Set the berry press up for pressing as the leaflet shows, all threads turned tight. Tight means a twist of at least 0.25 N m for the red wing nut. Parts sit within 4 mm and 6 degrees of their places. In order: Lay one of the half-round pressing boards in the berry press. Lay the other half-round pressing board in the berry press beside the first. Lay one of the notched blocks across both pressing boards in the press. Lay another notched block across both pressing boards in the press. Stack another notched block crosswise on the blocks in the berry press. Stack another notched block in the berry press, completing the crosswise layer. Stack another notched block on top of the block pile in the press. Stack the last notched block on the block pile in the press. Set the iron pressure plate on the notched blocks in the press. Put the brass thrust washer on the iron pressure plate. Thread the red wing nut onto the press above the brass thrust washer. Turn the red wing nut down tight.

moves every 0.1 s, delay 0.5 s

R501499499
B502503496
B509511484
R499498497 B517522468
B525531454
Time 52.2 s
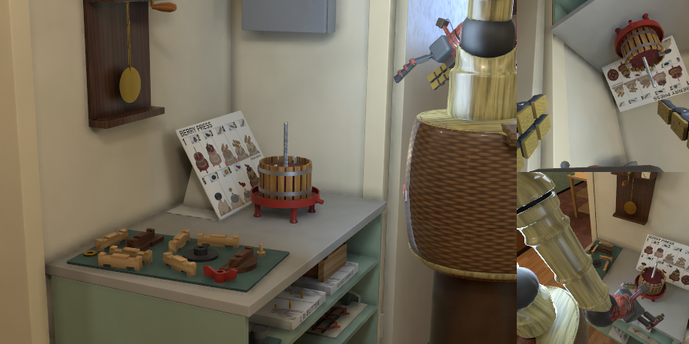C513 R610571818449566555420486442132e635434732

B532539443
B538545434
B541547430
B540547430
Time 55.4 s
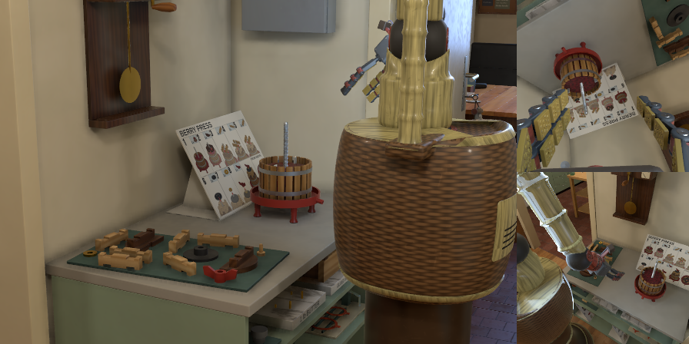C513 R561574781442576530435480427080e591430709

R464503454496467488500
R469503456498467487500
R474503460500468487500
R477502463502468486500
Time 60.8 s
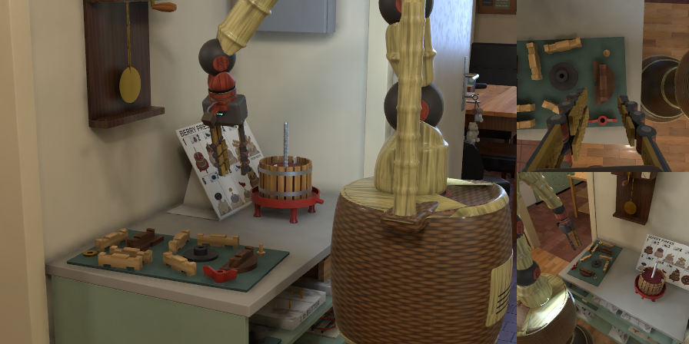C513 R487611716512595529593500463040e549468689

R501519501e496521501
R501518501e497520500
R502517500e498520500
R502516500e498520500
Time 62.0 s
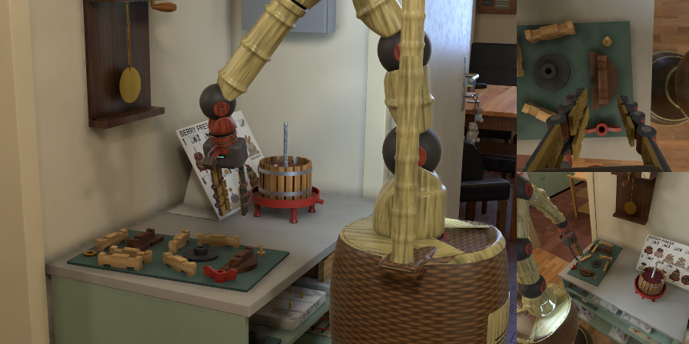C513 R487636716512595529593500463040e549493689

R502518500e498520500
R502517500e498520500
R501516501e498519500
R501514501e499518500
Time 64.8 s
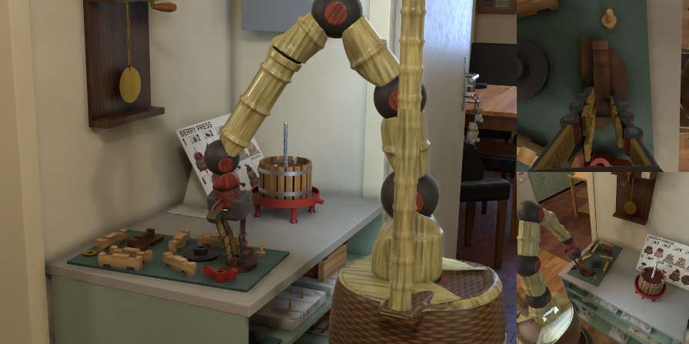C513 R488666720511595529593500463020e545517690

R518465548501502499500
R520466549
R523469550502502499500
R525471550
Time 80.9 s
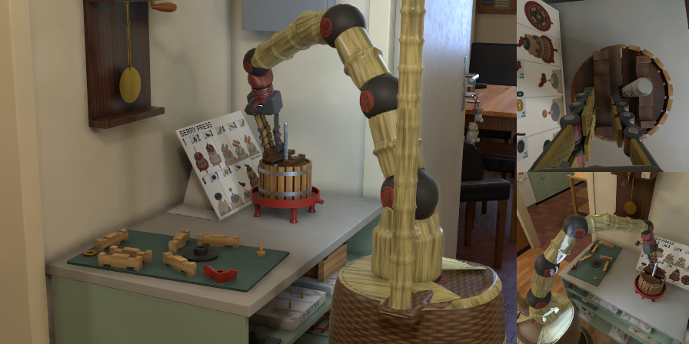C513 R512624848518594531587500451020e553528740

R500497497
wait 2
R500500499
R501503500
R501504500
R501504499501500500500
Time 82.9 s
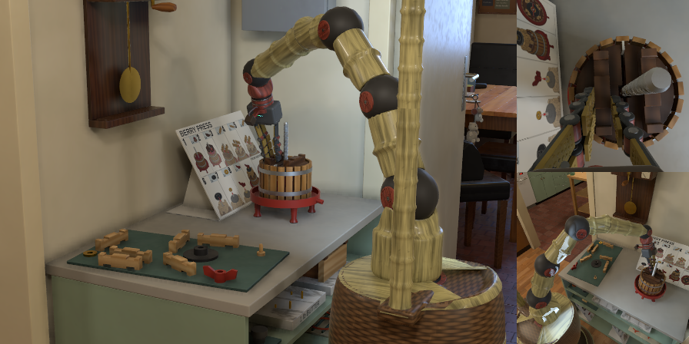C513 R512631848518593531587500451020e552530742

hold
hold
R500495497
R498485494
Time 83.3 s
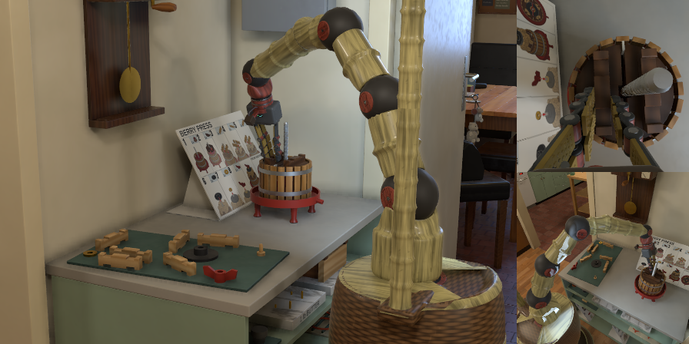C513 R512631848518593531587500451020e551530742

R494476489500499500500
R484477476500496500500
R475484461500493500513
R470492449500489500500
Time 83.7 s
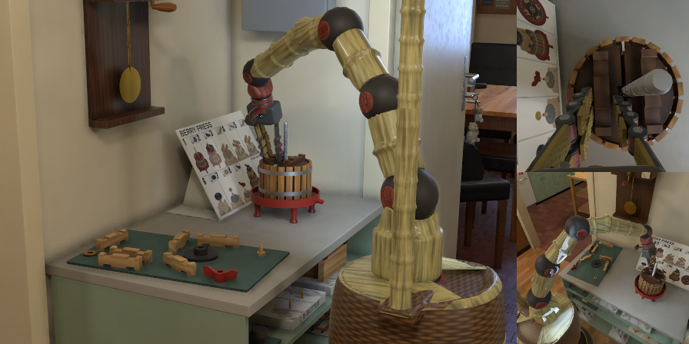C513 R512631848518593531587500450027e552530742

R470496443500487500500
R473501440499485500500
R476505439499484501500
R478509439499483501500
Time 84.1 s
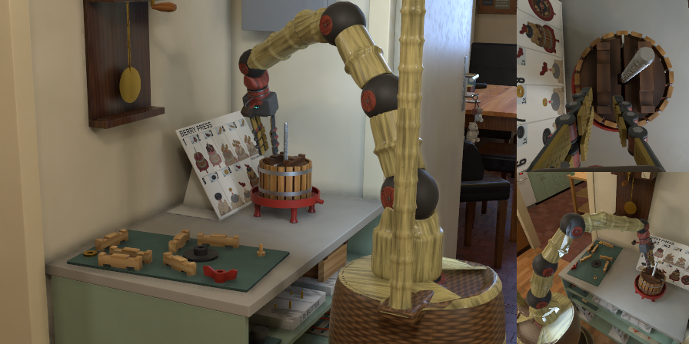C513 R506623838516593532590500456027e552525734

R480511438499482500500
R480513438498481500500
R480515438498481500500
R480515438498481501500e504493480
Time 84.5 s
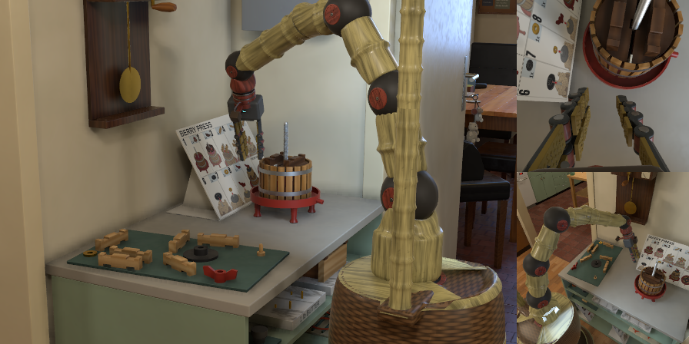C513 R494623813509593535597500476040e555518718

R480515438498481501500
R479515440498480500500
R478517440498480500500
R477517441498481500500
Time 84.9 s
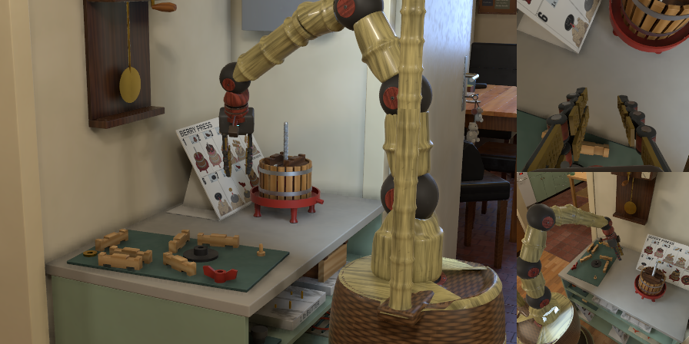C513 R485629787499593536600499503040e559514706

R478518441498482500500
R478521442498483500500
R479523444498484501500
R480523449498486501500
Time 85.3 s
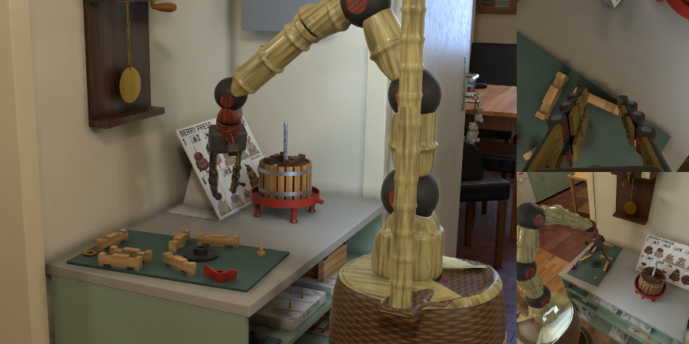C513 R476636760490594534595499532040e561513698

R482522454499489501500
R486520463499491500500
R489518471498493500500
R491514480498496501500
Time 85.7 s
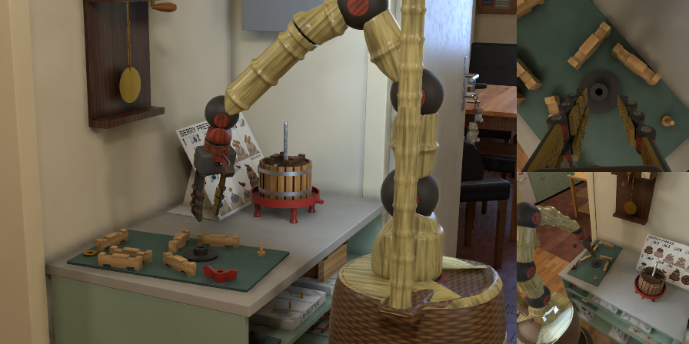C513 R467646735482594529584499554040e557514693

R495511487
R498505493
R500500498
hold
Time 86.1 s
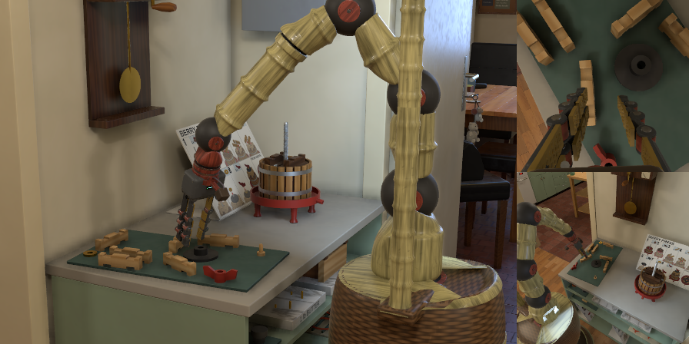C513 R460655718479594526576499565040e550517690

hold
hold
hold
R502499501
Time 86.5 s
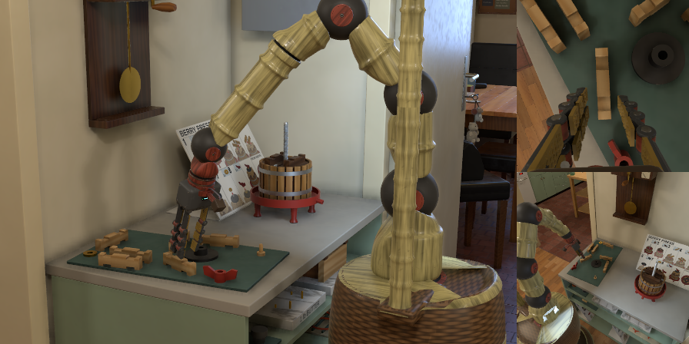C513 R458658715478594525575500566040e547518689

R502499502
hold
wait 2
R499507504
R496516507500499500460
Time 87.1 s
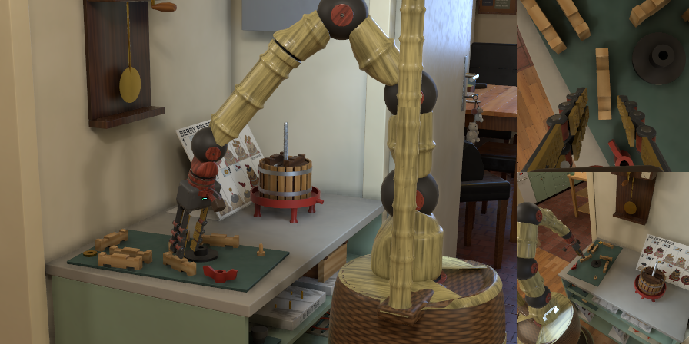C513 R458658715478594525575500566040e547518689

R496519507
R497513504
R500506502
hold
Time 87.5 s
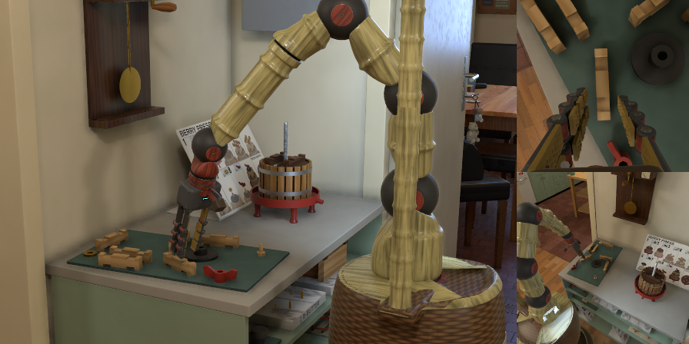C513 R458659716478594525575500566040e546519689

hold
hold
hold
hold
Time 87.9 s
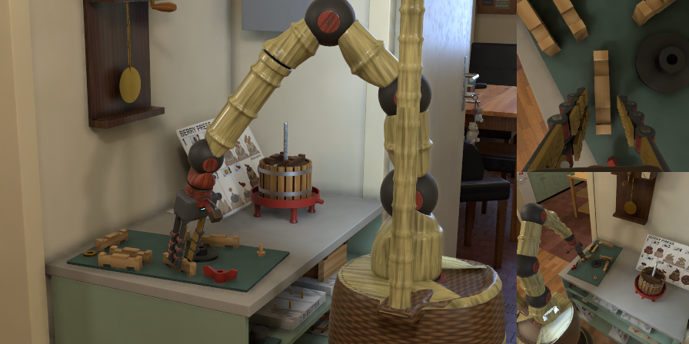C513 R456666718478594525575500567033e541522691

R501491500
R502484503
R510479518500499500500
R520478535
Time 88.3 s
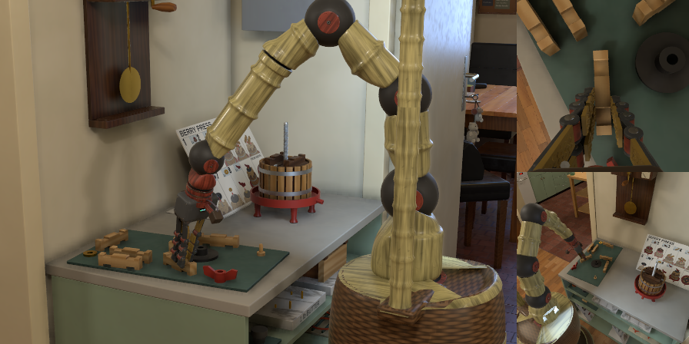C513 R456666718478594525575500567020e541522691

R525476548500498500500
R528475554500497500500
R529474555501496500500
R529474555501496499500
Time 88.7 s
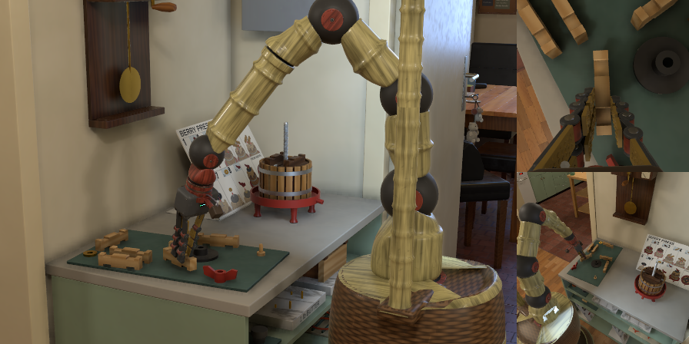C513 R458661721478594525574500567019e545520691

R529475555501496499500
R528474555501495499500
R529474555502495499500
R529474556502496500500
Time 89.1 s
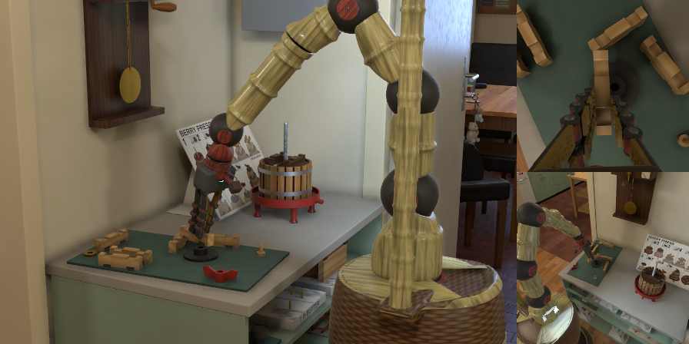C513 R469651743476594522571501571019e557514697

R529475555501496500500
R529475555501495499500
R529475555501495499500
R529475555501495499500
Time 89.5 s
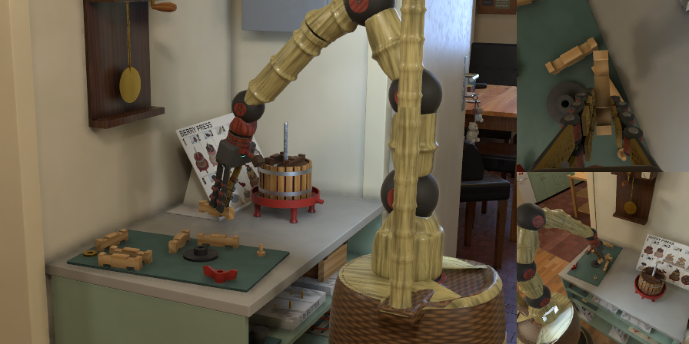C513 R480640766475594521565501576019e565512701

R530475555501496499500
R530476554501496499500
R531479554501496500500
R532481553501496500500
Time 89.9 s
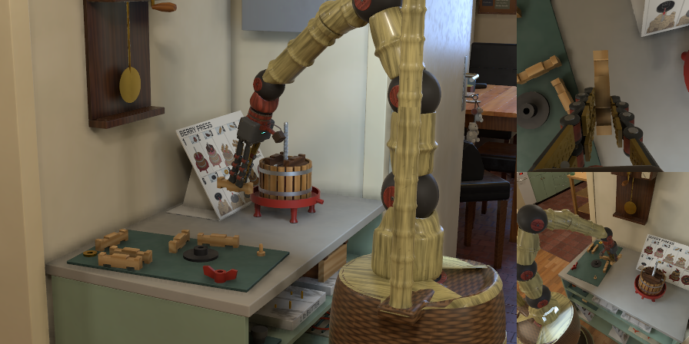C513 R492630790473594519559501580019e569511707

R531486549501497500500
R529491544501497499500
R526498535501498499500
R522502526501499500500
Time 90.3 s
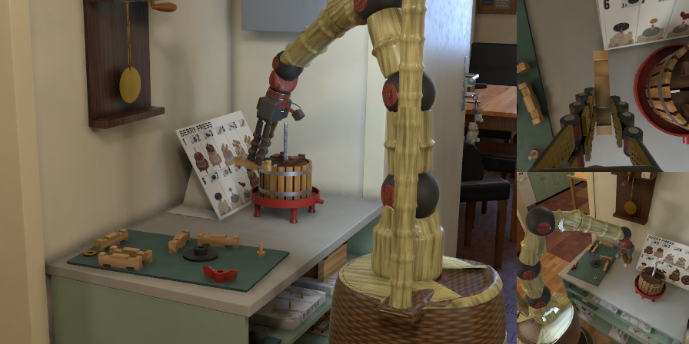C513 R505621813472594517554501584019e570513717

R516504517
R511505510
R506503504
hold
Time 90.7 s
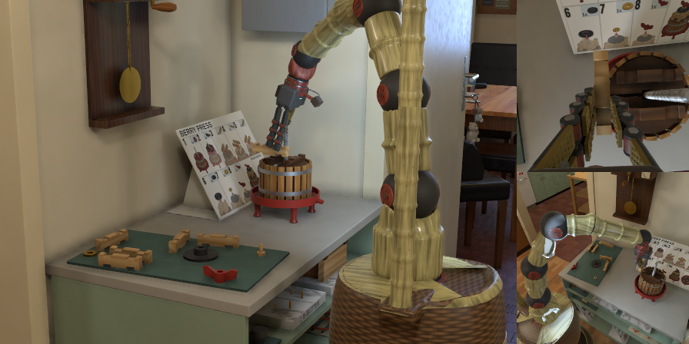C513 R517617833471594516549501587019e571517729

hold
hold
hold
hold
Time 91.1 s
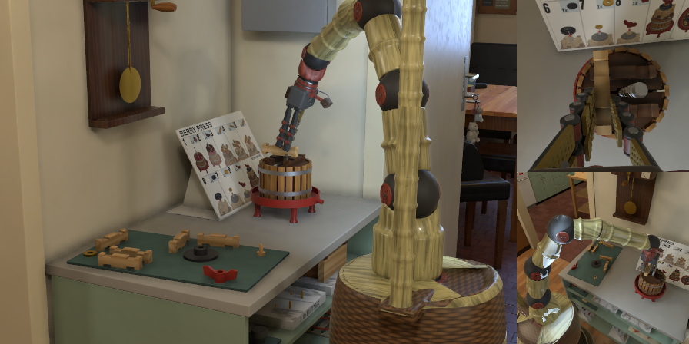C513 R522620839471594516549500587019e572519733

R500498498
hold
hold
R500498498
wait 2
R500500499
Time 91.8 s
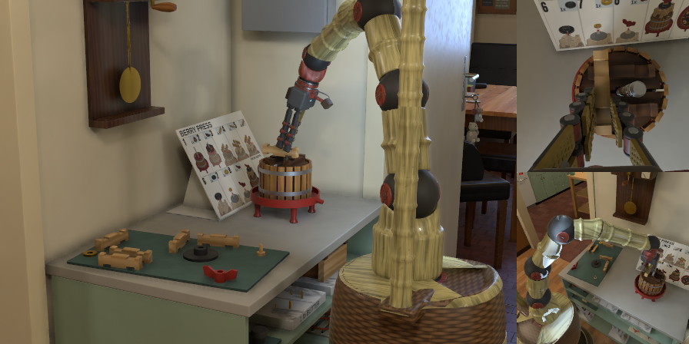C513 R522620839471594516549500587019e572519733

R500502499
R500504499
R501504499
R501504499
R500504498
R500505498
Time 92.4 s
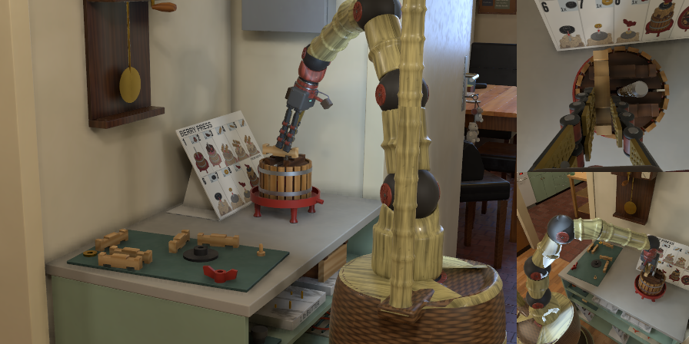C513 R522621839471594516549500587019e572519733

R500504499
hold
hold
R500499499500500500510
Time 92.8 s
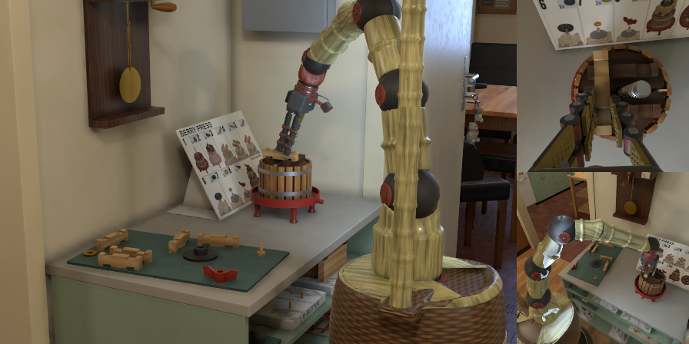C513 R522623839471594516549500587019e571520734

R500498499500500500507
hold
hold
hold
hold
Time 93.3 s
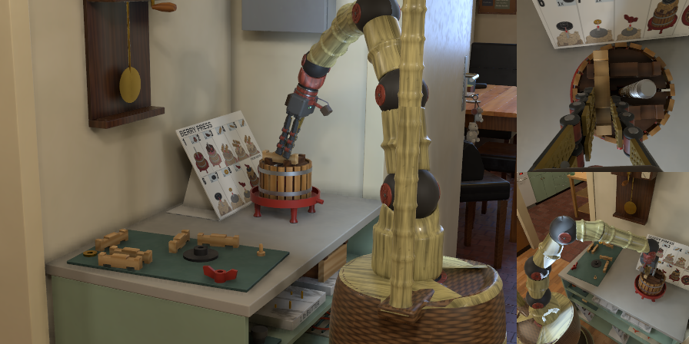C513 R522625839471594516549500587019e571520735

R501497498
R501496498
R504487497
R505479492
R499479477501498500500
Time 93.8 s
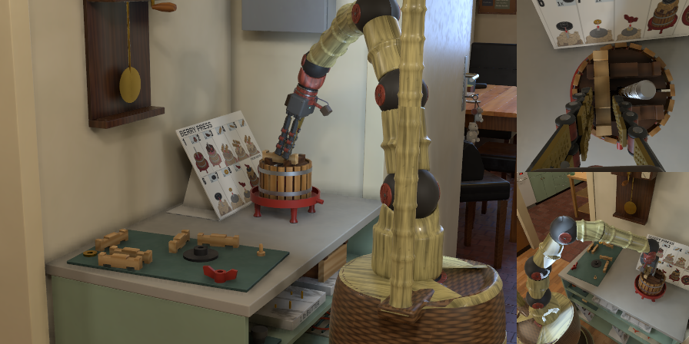C513 R522625839471594516549500587027e571520735

R491487461500497500514
R482497450500496500500
R477506447500495500500
R474515447499494500500
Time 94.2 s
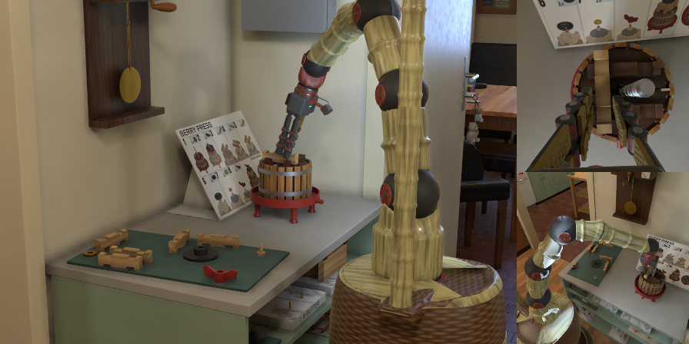C513 R523622839471594516549500587027e572518732

R474520449499493500500
R474525451499493500500
R474527451499493500500
R474529453499493500500
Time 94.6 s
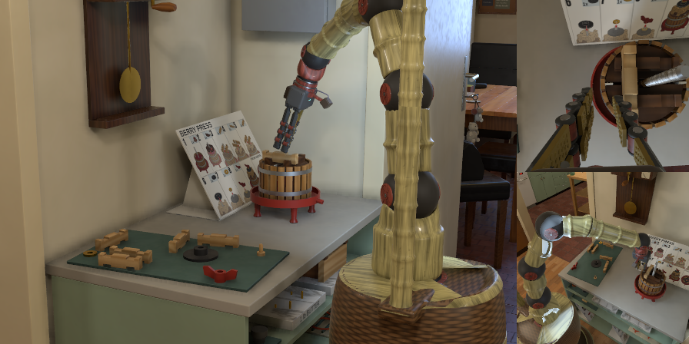C513 R518618822470594516545499589027e573513718

R475531455500493500500
R476533456500493501500
R476532458499494501500
R479529463499495501500
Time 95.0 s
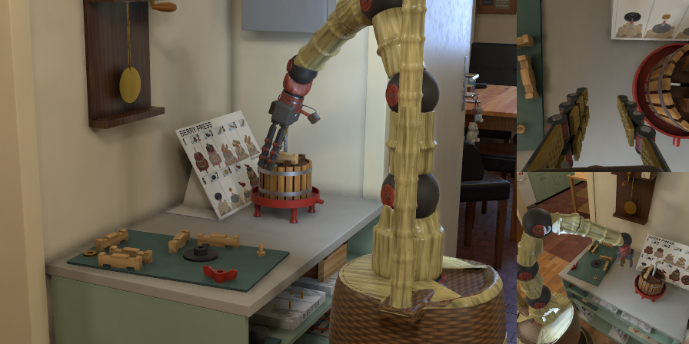C513 R507628800469594513536499593041e572512710

R481526468499496501500
R485522474499496500500
R488519480
R491514487500499501500
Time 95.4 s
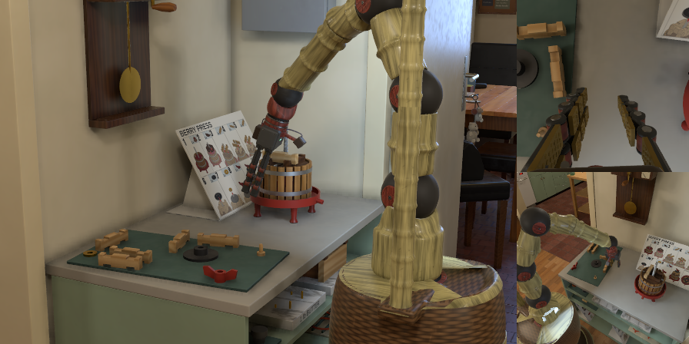C513 R496643781468594510527499596041e568514708

R495509491
R499503495
hold
hold
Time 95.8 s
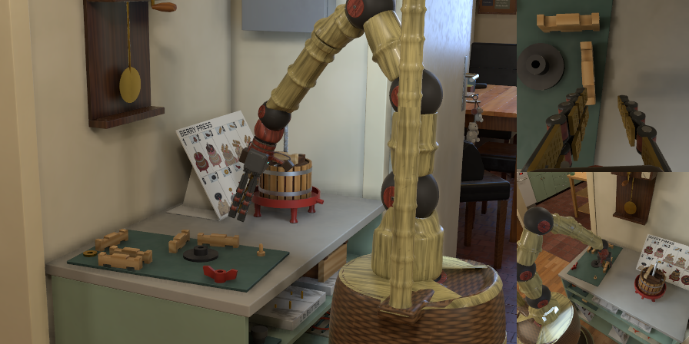C513 R488654768469595507521500598041e562516709

hold
R500499500
hold
R500499501
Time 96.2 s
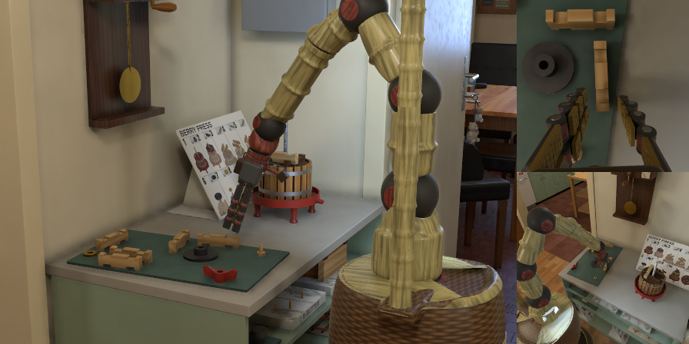C513 R486658764468594507521499598041e561517709

hold
hold
hold
R498509500
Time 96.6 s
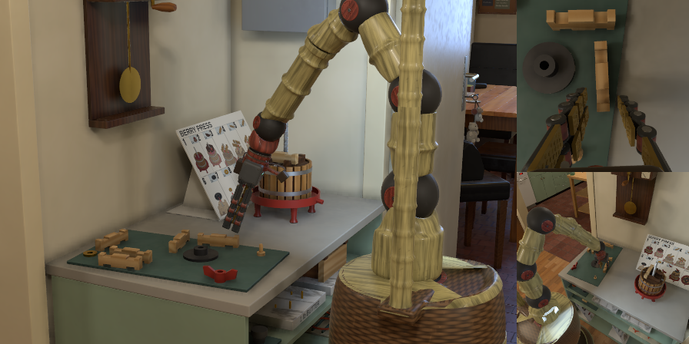C513 R486658765468594507521500598041e561517709

R494518501500499500460
R493520501
R495515501500500500500
R499507500
hold
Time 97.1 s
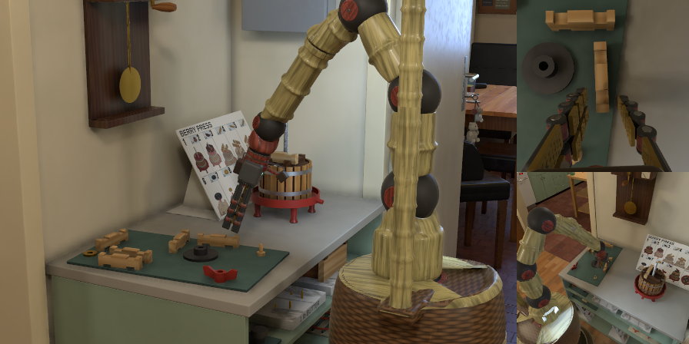C513 R485658765467594507521500598041e560518710

hold
hold
R500499500
hold
